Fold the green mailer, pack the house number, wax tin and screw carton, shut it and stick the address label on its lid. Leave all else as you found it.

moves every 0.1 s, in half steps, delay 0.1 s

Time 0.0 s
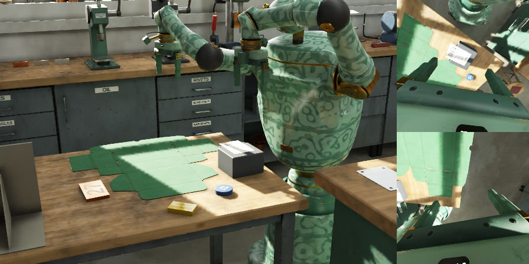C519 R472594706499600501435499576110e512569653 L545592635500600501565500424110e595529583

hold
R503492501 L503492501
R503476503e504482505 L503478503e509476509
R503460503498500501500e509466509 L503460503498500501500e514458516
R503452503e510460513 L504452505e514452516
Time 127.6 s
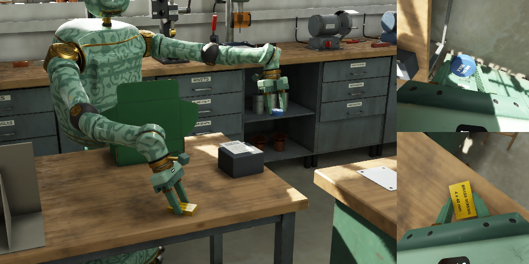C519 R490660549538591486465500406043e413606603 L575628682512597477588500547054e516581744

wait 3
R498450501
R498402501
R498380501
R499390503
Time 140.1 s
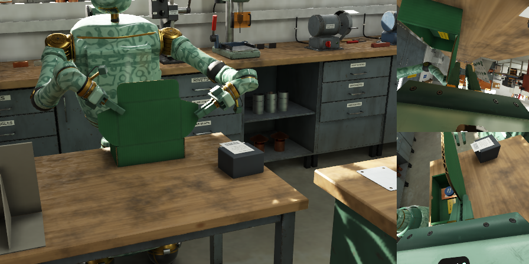C519 R438612634572564525532501405002e358608672 L498619648418550473531500405017e522598732

R500498500 L485500520500500500517
L475500518
L465500516500502500510
L456500509
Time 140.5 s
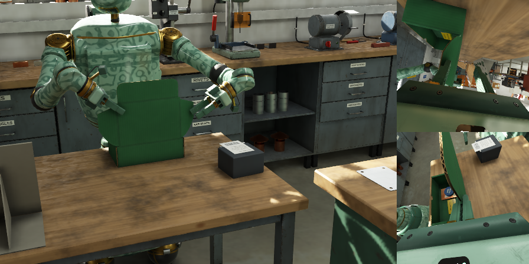C519 R438612634572564526533500406003e359608672 L495619652418550473532500405053e525602737

L450500501
L447500493
L444498488500500500493
L447498484
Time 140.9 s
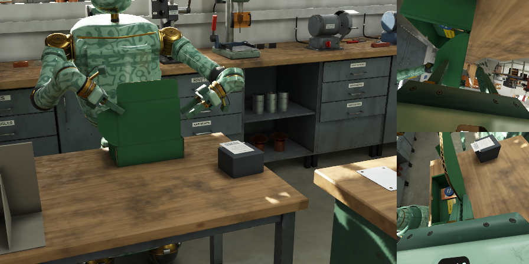C519 R437612634572565525532500405003e358608672 L485619652418550474530500405063e524605738

L450498481500498500474
L463500482
L477498484500500500470
L489498490
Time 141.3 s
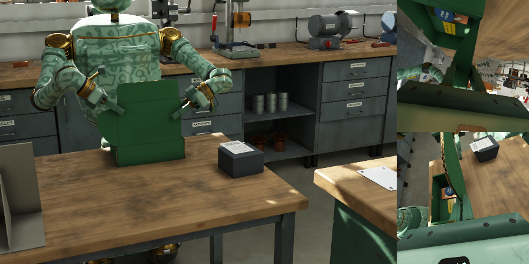C519 R437612634573564524531500405002e358608673 L475619649418550473531500405030e520606735

hold
L494500501
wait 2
R504498505499500498532
hold
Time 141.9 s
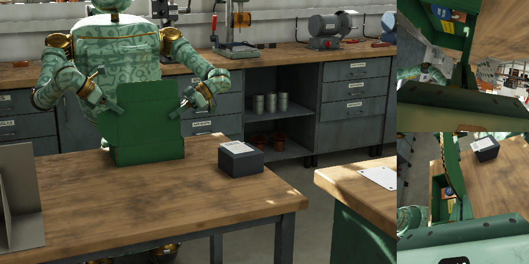C519 R437612634572565524532500405002e358608672 L475619647418550474531500405007e519606733

hold
R500500500
R493494499
R465470490
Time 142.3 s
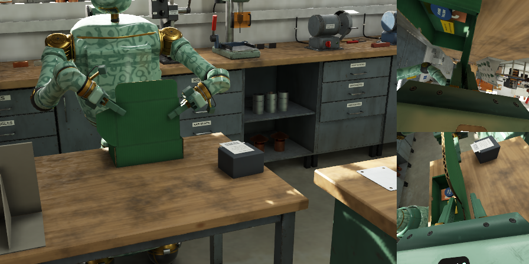C519 R438612634573564524532500405034e358608673 L474619647418550474531500405007e519606733

R431450478500500500485
R416468464503500492500
R416504450506500484467
R423536441506500480500
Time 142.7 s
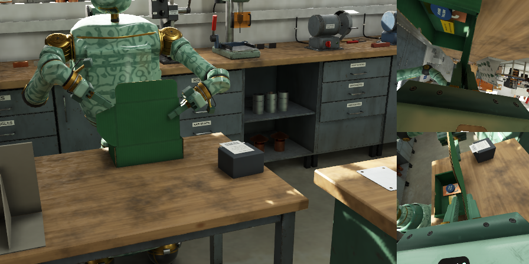C519 R425605629574562524531500405019e351604671 L474619647418550474531500405007e519606733

R436552441506500480500
R465538465505500487500
hold
hold
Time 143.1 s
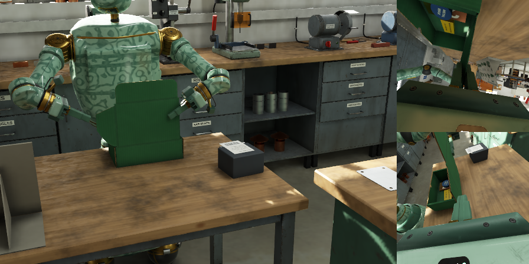C519 R412613618582550528532500405000e348604671 L474619647418550474530500405007e519606733

hold
R531526510
R557546520500498500517
R542534525e523536516
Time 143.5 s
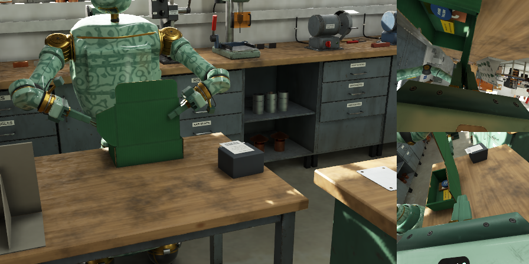C519 R415615619582550527532500405000e349605671 L474619647418550474530500405007e519606733

R511510524497500499531
R496500521
R498500525500500500518
R509500529
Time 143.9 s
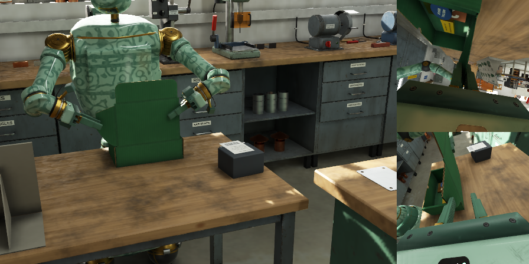C519 R420620624582550527532499405036e351612674 L474619647417550474530500405007e519606733

R517500532500500500509
R530498533
R538498531
R545498528
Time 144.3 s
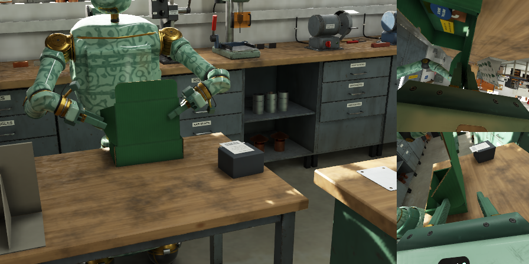C519 R423620630582550527532499405063e349616677 L474619648417550475530500404008e519606733

R551500525502500499493
R553500520
R550498515500500500474
R541498508
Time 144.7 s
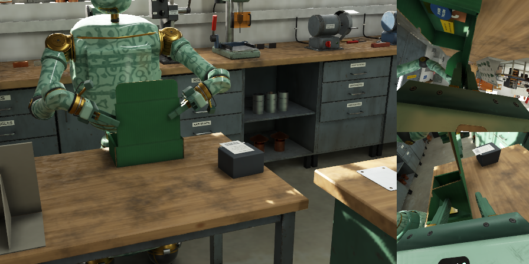C519 R433620635582550528532500405056e354618679 L474619647418550474531500405007e519606733

R529498500500500500470
R516500497
R507500497
hold
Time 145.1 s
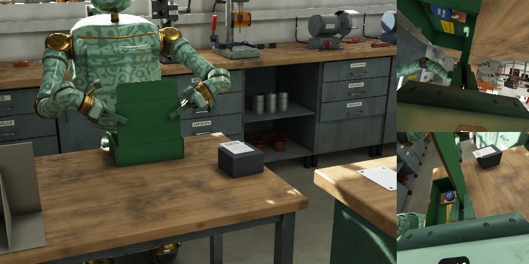C519 R439620635581551528533500406007e359617678 L475619647418550474530500405007e519606733

hold
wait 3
R504498500500504500526
R502498504
R489498505500502500519
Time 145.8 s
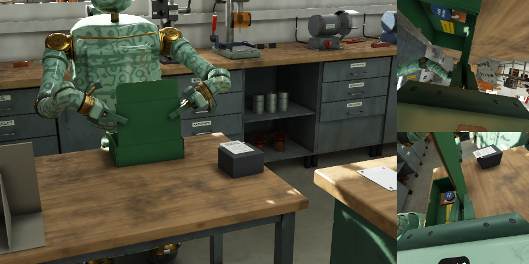C519 R440620635581550529533500406015e359617678 L475619647418550474531500405007e519606733

R447492489
R412478470498502505489e451480489
R417450456489500525500
R446426452481500546488
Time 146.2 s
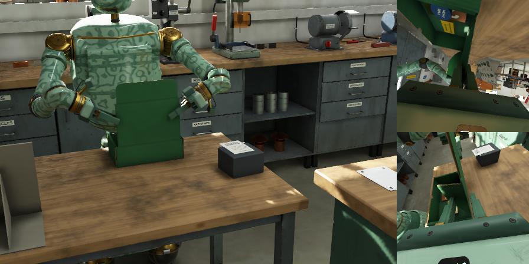C519 R430618633581552528532500405022e353616677 L474619647418550474531500405007e519606733

R486414460474502564500
R523414472465504573496
R557430494457508574500
R580448512451510571495
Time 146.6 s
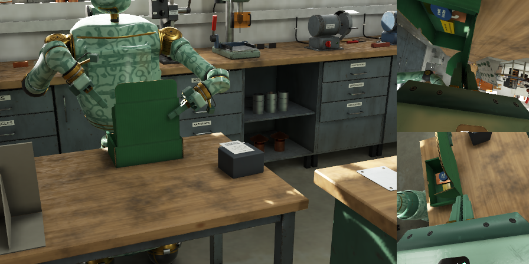C519 R426601624552584514532496405003e357589666 L474619647418550474531500405007e519606733

R597466524455508555500e620426514
R609474532462506541500e630444531
R614490539475504522500
R607498537485500507500
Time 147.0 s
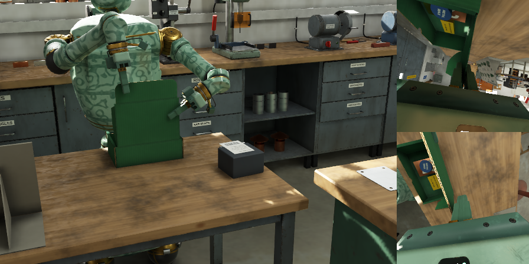C519 R445593628511598482531479407000e382571668 L474619647418550474531500405007e519606733

R568502524493500499500
R525502511
L498498501500500500500
hold
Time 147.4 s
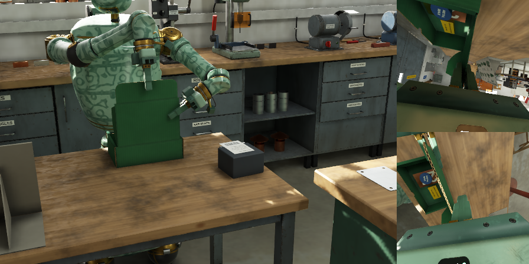C519 R460592633507597475531474408000e395568674 L474619647418550473531500405007e519606733

hold
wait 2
R499500503
hold
hold
